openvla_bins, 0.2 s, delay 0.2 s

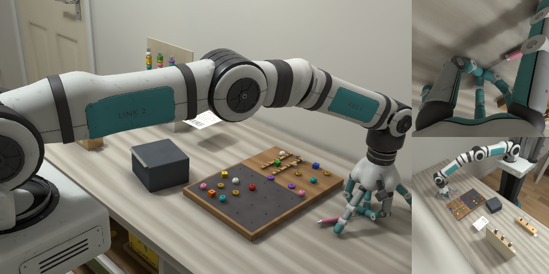R 376 181 1031, -4 89 46, -38 -44 82, 0, tips 0 -7 134, 112 -36 130, 7 7 135, -6 6 135, -113 -36 129. Base. Camera 622, 3 -89 -46

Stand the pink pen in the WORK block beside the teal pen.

129 123 126 128 128 128 0 128 129 128 127 129 130 128 128 128 128 128 128 130 129 129 128 128 128
